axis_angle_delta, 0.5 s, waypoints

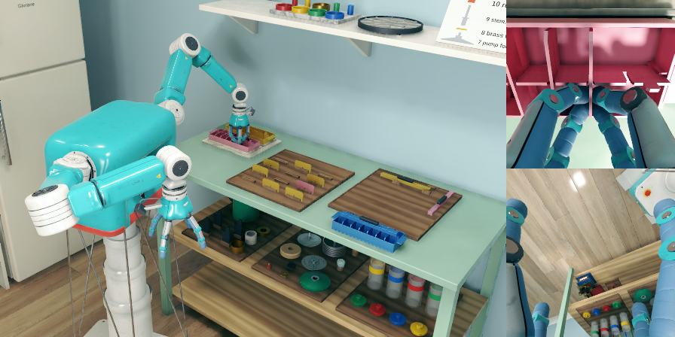R 391 -314 206, 0 0 -100, 0 100 0, 126, tips 0 -73 123, 72 0 123, 0 72 123, -72 0 123. L 164 662 47, 0 0 -100, 89 46 0, 4, tips 0 9 123, 9 0 123, 0 -9 123, -9 0 123. Base. Camera 989 -1382 1006, -31 84 -44, 93 36 2

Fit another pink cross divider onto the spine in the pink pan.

right position: 0.0 0.0 0.0; rotation: 0.18 0.98 -0.01 0.1; middle: 0.0 0.0 0.0; ring: 0.0 0.0 0.0
left position: 0.7 -0.6 3.2; rotation: -0.03 0.06 1.00 1.7; gripper: 1.9; thumb: 0.0 0.7 0.0; index: 0.7 0.0 0.0; middle: 0.0 -0.8 0.0; ring: -0.8 0.0 0.0
base: 0.0 0.0 0.0
